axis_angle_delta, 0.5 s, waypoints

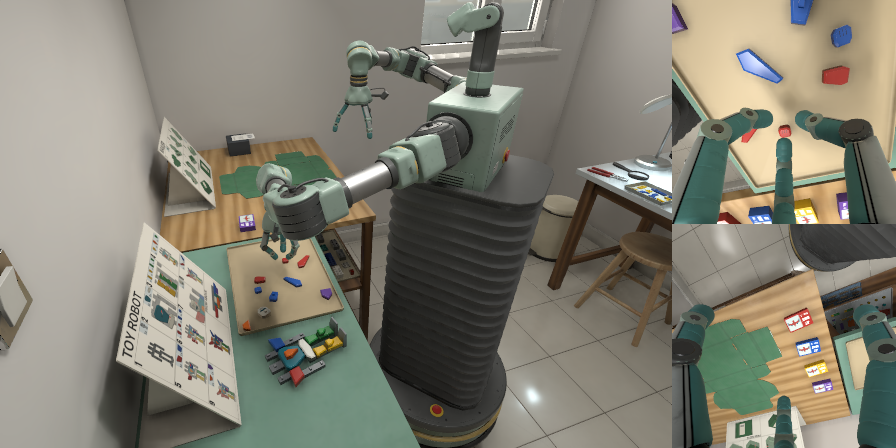R 441 -102 310, 0 0 -100, 0 100 0, 142, tips 0 -82 147, 71 41 147, -71 41 147. L 408 387 76, -1 0 -100, 43 90 0, 28, tips 0 22 146, 19 -11 146, -19 -11 146. Base. Camera -230 1049 748, 47 -70 -54, -83 -55 -1

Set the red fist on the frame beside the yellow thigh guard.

right position: 0.0 0.0 0.0
left position: 3.0 -4.0 -3.0; rotation: 0.01 -0.09 -1.00 4.9; gripper: 2.7; thumb: 0.0 0.0 0.0; index: 0.1 0.0 0.0; middle: 0.0 0.0 0.0
base: 0.0 0.0 0.0
